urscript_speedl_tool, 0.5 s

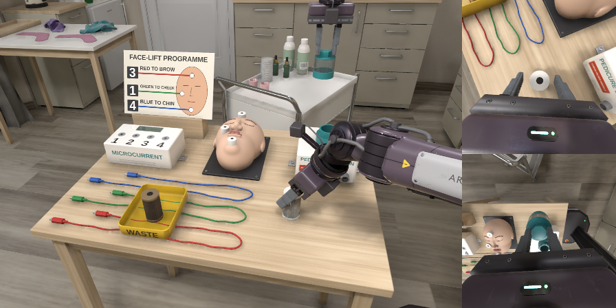R 252 276 931, 0 100 0, 99 0 -15, 31. L 118 486 575, -40 84 35, 66 0 75, 64. Base. Camera 551, -2 55 84, 100 4 0

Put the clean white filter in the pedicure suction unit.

speedl(in_tool([0.000, 0.000, 0.000, 0.00, 0.00, 0.00]), a=5) # right
rq_move(254) # right
speedl(in_tool([-0.001, -0.001, 0.016, 0.00, 0.00, 0.00]), a=5) # left
rq_move(199) # left
set_base([0.000, 0.000, 0.000])
